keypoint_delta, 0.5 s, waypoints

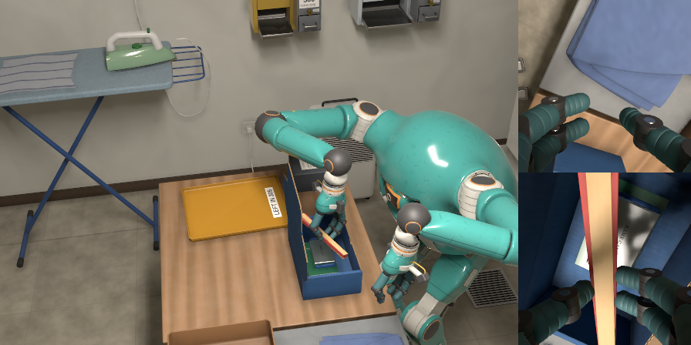R 125 1272 1359, -13 99 -9, 83 15 54, 15, tips 0 -17 145, 12 16 146, -12 15 146. L 253 1225 1092, -17 98 -4, -81 -17 -55, 24, tips 0 21 145, 12 -20 146, -12 -20 146. Base. Camera 2197, -3 61 79, 100 4 0

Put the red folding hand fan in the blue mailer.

R500549500512503508487498492t500515493i500488496m500488496 L500500500497499497504501502t500500500i500500500m500500500 B500500500
